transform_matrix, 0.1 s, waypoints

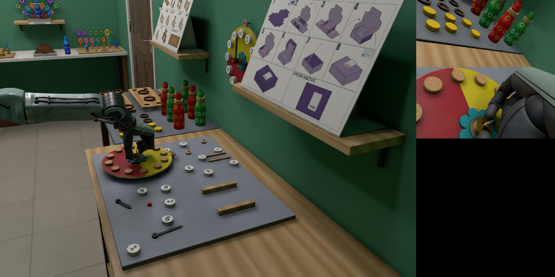R 488 -188 51, 0 0 -100, 100 7 0, 10, tips 22 35 129, 24 76 131, 8 53 84, -13 50 74. Base. Camera -303 -932 610, 79 45 -42, 51 -86 2
matrix: -0.067 0.998 -0.001 0.488 0.998 0.067 0.005 -0.188 0.005 -0.001 -1.000 0.051; gripper: 0.010; thumb: 0.022 0.035 0.129; index: 0.024 0.076 0.131; middle: 0.008 0.053 0.084; ring: -0.013 0.050 0.074
base: 0.000 0.000 0.000

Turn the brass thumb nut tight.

matrix: 0.142 0.990 -0.004 0.488 0.990 -0.142 -0.003 -0.186 -0.003 -0.004 -1.000 0.049; gripper: 0.000; thumb: 0.023 0.036 0.128; index: 0.025 0.072 0.129; middle: 0.008 0.053 0.085; ring: -0.013 0.050 0.075
